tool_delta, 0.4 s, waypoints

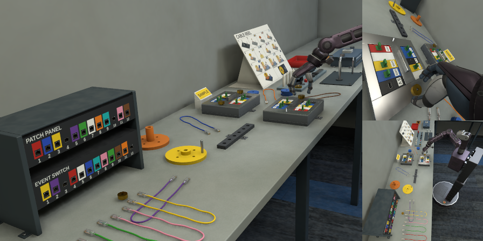R 448 454 1616, 1 100 0, -100 1 4, 44, tips 13 11 104, 20 67 105, 5 68 105, -9 34 55, -18 33 50. Base. Camera 529, -2 32 95, 100 8 0

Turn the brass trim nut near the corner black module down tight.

R499499502500500500498t500502500i499498500m500498500r500500500l500500500 B500500500
